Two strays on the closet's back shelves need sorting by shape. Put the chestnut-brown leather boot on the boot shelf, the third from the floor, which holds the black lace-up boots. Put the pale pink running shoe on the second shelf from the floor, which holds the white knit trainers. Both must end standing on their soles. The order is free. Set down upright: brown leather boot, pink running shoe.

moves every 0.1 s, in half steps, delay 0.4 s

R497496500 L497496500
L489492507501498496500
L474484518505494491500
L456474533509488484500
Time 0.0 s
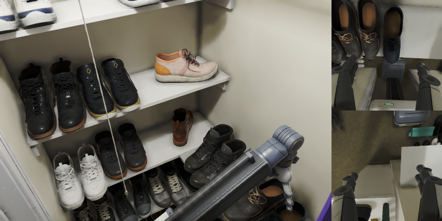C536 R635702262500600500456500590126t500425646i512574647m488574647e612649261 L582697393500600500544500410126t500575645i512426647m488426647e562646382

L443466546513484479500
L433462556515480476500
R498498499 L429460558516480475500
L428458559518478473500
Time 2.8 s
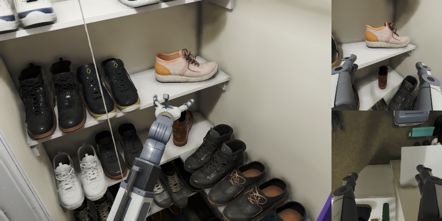C536 R635702262500600500456500590126t500425646i512574647m488574647e612649261 L497648470517513598599500483126t500575645i512426647m488426647e478653391

hold
hold
hold
L497496497
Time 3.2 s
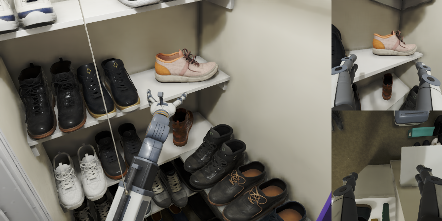C536 R635702262500600500456500590126t500425646i512574647m488574647e612649261 L492645474512505599599500488126t500575645i512426647m488426647e476655395

L496494499
hold
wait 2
R498496499 L498496499
R498486499e500488500 L498486499e501488498
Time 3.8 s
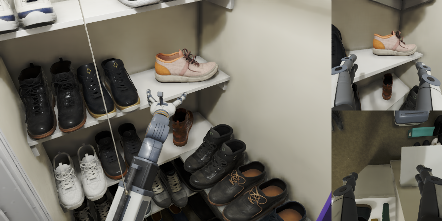C536 R635702262500600500456500590126t500425646i512574647m488574647e612649261 L492645474512505599599500488126t500575645i512426647m488426647e476655395

R498470499e500472500 L498470499e501472498
R498454499e500458500 L498454499e502458501
R498446499e500450500 L498448499e502452501
R498448499e500452500 L498450499e500452500
R497454500e500458500 L497454497e500458500
R497466500e497468500 L497466497e498466499
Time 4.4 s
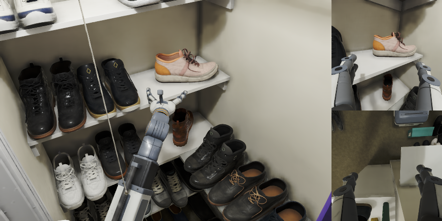C536 R635699262500600500456500590126t500425646i512574647m488574647e612647261 L492642474512505599599500488126t500575645i512426647m488426647e476652395

Re497484500 Le501484498
hold
hold
hold
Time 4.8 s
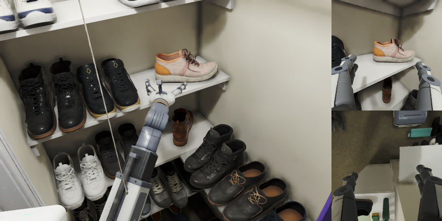C536 R635689262500600500456500590126t500425646i512574647m488574647e613637261 L492632474512505599599500488126t500575645i512426647m488426647e476642395

hold
Lt500496500i500493497m500493497
L498496499t500496501i500481490m500481490
Lt500478507i500478488m500478488
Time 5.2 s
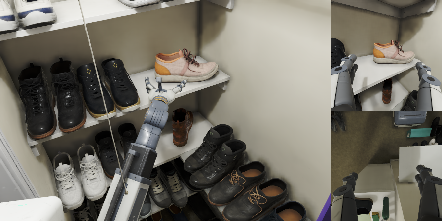C536 R635687263500600500456500590126t500425646i512574647m488574647e612635261 L492631474512505599599500488126t500575645i512426647m488426647e476641394

Lt500468507i500483489m500483489
Lt500467506
Lt500467502
Lt500470499
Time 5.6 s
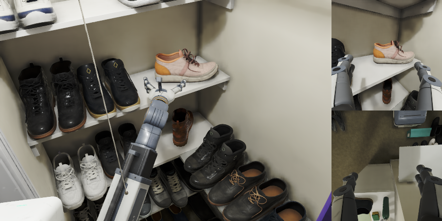C536 R635687262500600500456500590126t500425646i512574647m488574647e612635261 L492630474512505599599500488126t500572646i512415642m488415642e476640394

Lt500478498
Lt500487498
Lt500493498
Lt500495497
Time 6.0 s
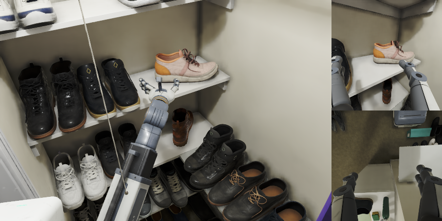C536 R635687262500600500456500590126t500425646i512574647m488574647e612635261 L492630474512505599599500488113t500533653i512403634m488403634e476640394

Lt500495497
L497496503t500495497
L496494520498500493500t500493496
L492492543496500483500t500493496
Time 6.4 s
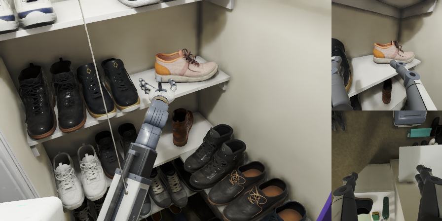C536 R635687262500600500456500590126t500425646i512574647m488574647e612635261 L492630474512505599599500488095t500515651i512403633m488403633e476640394

L491488569494500474500t500494495
L490486586492500469500t500494495
L489486596492500467500t500495495
L488484600490500465500t500495496
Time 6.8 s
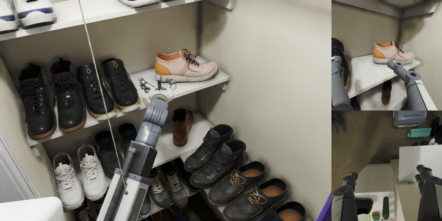C536 R635687262500600500456500590126t500425646i512574647m488574647e612635261 L492630476512505599599499488089t500509647i512403633m488403633e476640396

L487486602489500464500
L487488602489498464500t500499499
L488490597490498465500
L488490590492498467500
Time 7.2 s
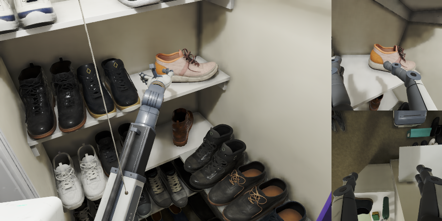C536 R635687263500600500456500590126t500425646i512574647m488574647e612635261 L490627495514508599596474489081t500501641i512403633m488403633e475635412

L490492576492498472500t500501501
L492492556494498479500
L495494527
L496496507500500497500
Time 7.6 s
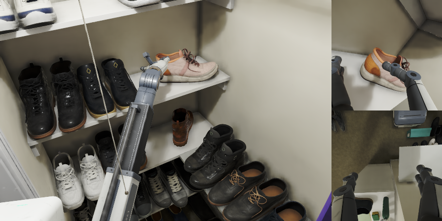C536 R635687263500600500456500590126t500425646i512574647m488574647e612635261 L488626517516512598586449493079t500499639i512403633m488403633e473630433

hold
hold
L500498497
hold
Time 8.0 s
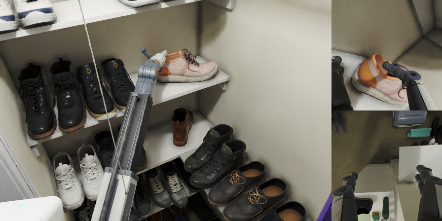C536 R635687263500600500456500590126t500425646i512574647m488574647e612635261 L487625527516514598579439495080t500500640i512403633m488403633e472627446

L502500507
L505506525
L509514539503500500500
L509524545
L507530535503498500500
L503534524
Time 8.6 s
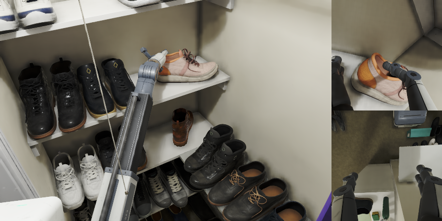C536 R635687263500600500456500590126t500425646i512574647m488574647e612635261 L487625528517514598579439495080t500500640i512403633m488403633e472628446

L502530510
L500526503
L492516493500502500500
L483506483497504500500t500499499
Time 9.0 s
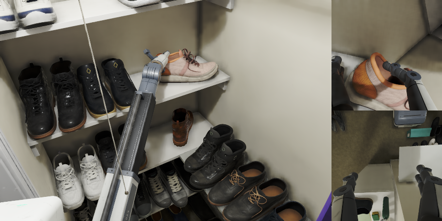C536 R635687263500600500456500590126t500425646i512574647m488574647e612635261 L489631537516512598579439495080t500500640i512403633m488403633e474632454

L475502471494504500500t500494494
L466500460494506500500
L463496445493508502500t500491492
L462496428490510502500t500491491
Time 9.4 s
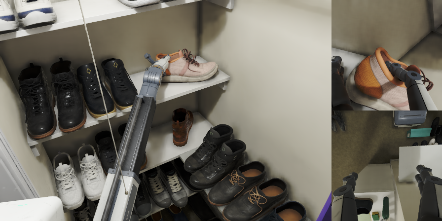C536 R635687263500600500456500590126t500425646i512574647m488574647e612635261 L489636537517512598579439494082t500502641i512403633m488403633e474637455

L470494421490512502500t500491491
L483494425493512502500t500494494
L492494435493510502500t500499500
L497494445495506503500t500506508
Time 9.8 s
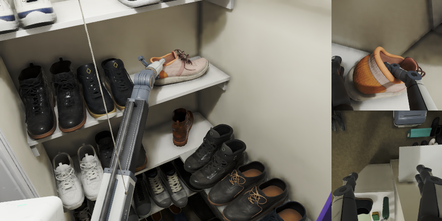C536 R635687263500600500456500590126t500425646i512574647m488574647e612635261 L483636528521517596579439494076t500496635i512403633m488403633e467636448

L500496463496504502500t500514514
L500496482t500518515
L500496494t500521513
Lt500515508
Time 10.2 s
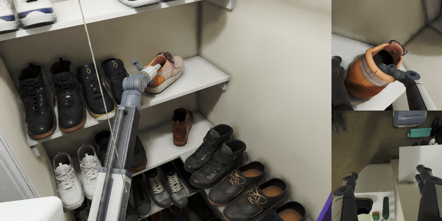C536 R635687263500600500456500590126t500425646i512574647m488574647e612635261 L480636514528523593579440491071t500490630i512403633m488403633e460633436

Lt500499499
Lt500489494
L498496499t500506497i500525512m500525512
L498484499t500539499i500547513m500547513
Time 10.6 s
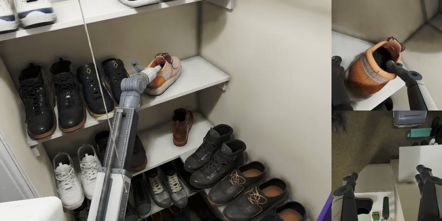C536 R635687263500600500456500590126t500425646i512574647m488574647e612635261 L480636510528524593580440491090t500510647i512403633m488403633e460632432

L497468500t500550502i500536511m500536511
L500458497502502504500t500550500i500512504m500515505
L498456493502504507500t500530499
L495462488502506513500m500495500
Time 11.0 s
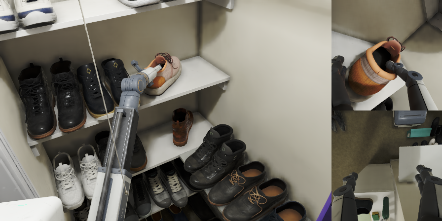C536 R635687263500600500456500590126t500425646i512574647m488574647e612635261 L480636510529524593580440491083t500507644i512406635m488406635e460632432

L490470484503508518500m500497500
L491480479505510525500i500499500
L490488478505512531500
L487496478507514532500
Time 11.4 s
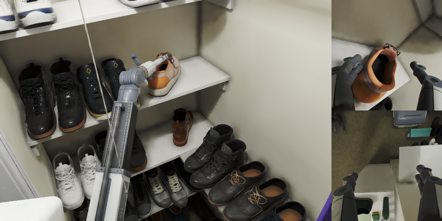C536 R635687263500600500456500590126t500425646i512574647m488574647e612635261 L480627510529524592582443489112t500565646i512435647m488436647e459626432

L485502477507514532500
L484508479505514534500
L486510480505516534500
L487512481507516532500
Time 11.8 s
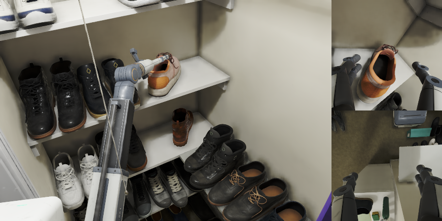C536 R635687263500600500456500590126t500425646i512574647m488574647e612635261 L479624506531528591590460481116t500567646i512434647m488434647e457621430

L487512484507514529500
L488510487505510522500
L491508489503508515500
L495504493502504510500
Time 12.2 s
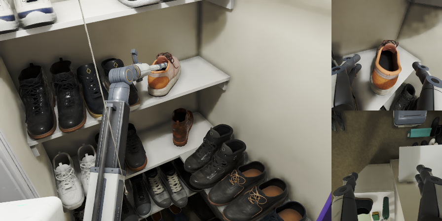C536 R635687263500600500456500590126t500425646i512574647m488574647e612635261 L476627502534532588594484469116t500567646i512434647m488434647e454621427

hold
L500498497500500500500
hold
L500498500t500496500i500504500m500504500
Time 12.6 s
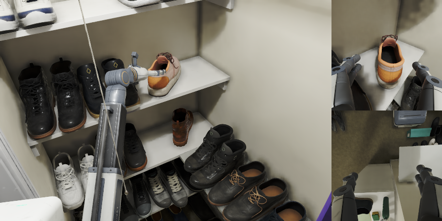C536 R635687263500600500456500590126t500425646i512574647m488574647e612635261 L474629499536534587593499462116t500567646i512434647m488434647e451622426

L511512512500498500500t500494501i500503501m500503501
L525528526500494500500t500483502i500512502m500512502
L536542541500492500500t500498500i500502500m500502500
L538548551500492500500t500489501i500510501m500510501
L534546553501494498500t500507498i500496498m500496498
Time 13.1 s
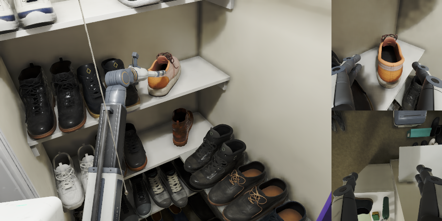C536 R635687263500600500456500590126t500425646i512574647m488574647e612635261 L474630500535534587593500462113t500565646i512436647m488436647e451622425

L525540548t500506499i500496499m500496499
L517530538500498500500
L511520530
L507510516
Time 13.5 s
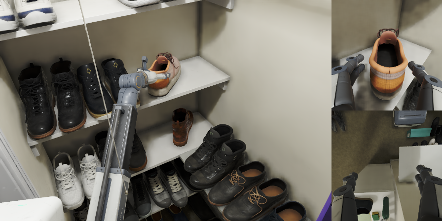C536 R635687263500600500456500590126t500425646i512574647m488574647e612635261 L482639509531534589594500467095t500556647i512443648m488443648e459629432

hold
hold
hold
hold
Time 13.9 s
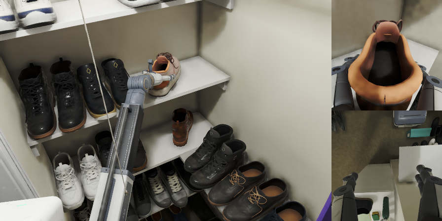C536 R635687263500600500456500590126t500425646i512574647m488574647e612635261 L485645517530534589595500468108t500563646i512438647m488438647e463635440

hold
hold
hold
L497496497
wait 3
Lt500494500i500504500m500504500
hold
Li500504500m500504500
Li500504500m500504500
Li500504500m500504500
Lt500499500i500504500m500504500
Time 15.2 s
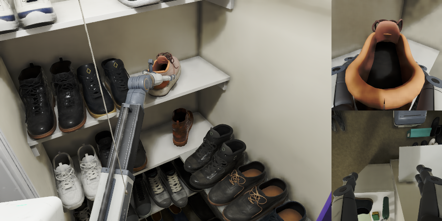C536 R635687263500600500456500590126t500425646i512574647m488574647e612635261 L485645517530534589595500468104t500561646i512440647m488440647e464635440

Lt500498500i500504500m500504500
Lt500497500i500504500m500505500
Lt500497500i500504500
Lt500497500i500504500m500499500
Lt500497500i500505500m500499500
Lt500497500
Lt500497500i500499500
Lt500497500i500499500
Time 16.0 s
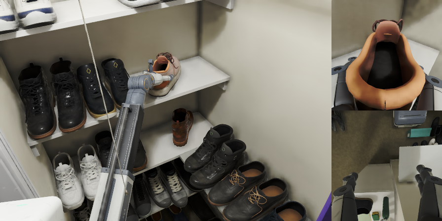C536 R635687263500600500456500590126t500425646i512574647m488574647e612635261 L485646517530534589595500468089t500554646i512449647m488447647e464635440

Lt500495500i500506500m500505500
Lt500480499i500518499m500517500
Lt500466495i500529497m500528499
Lt500463493i500530497m500529498
L500490497t500461492i500531496m500530497
L501476493501500498500t500462491i500531495
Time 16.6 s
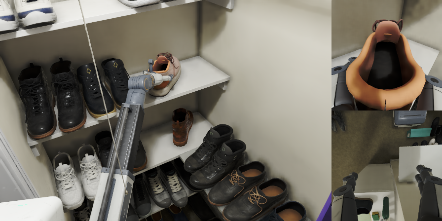C536 R635687263500600500456500590126t500425646i512574647m488574647e612635261 L485645517530534589595500468086t500551646i512449647m488446647e464635440

L504460483504500498500m500528496
L509450468504502498500t500465492
L512452458504502498500
L513458454506502500500
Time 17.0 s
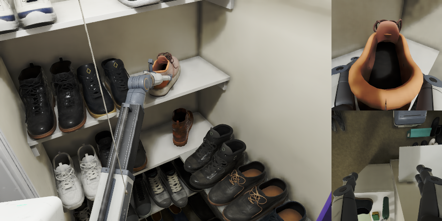C536 R635687263500600500456500590126t500425646i512574647m488574647e612635261 L486645517530534589595500469075t500546646i512455647m488452647e464635440

L511472462
L504484480503502500500
hold
L496496499501500498500
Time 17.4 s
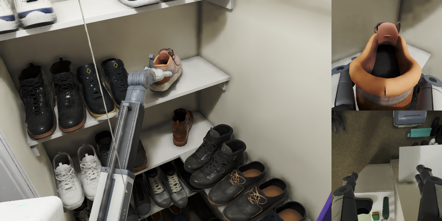C536 R635687263500600500456500590126t500425646i512574647m488574647e612635261 L488636511531532590595500468073t500544645i512455647m488453647e465629436

hold
hold
L513498479501504498500
L527500460503508500500
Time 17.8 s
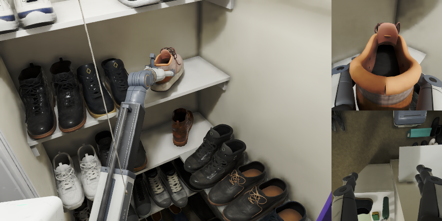C536 R635687263500600500456500590126t500425646i512574647m488574647e612635261 L489634507532531590594500467073t500545645i512455647m488453646e466627431

L540500434503512500500
L548498420500516500500
L554498407500518500500
L555498402501516498500
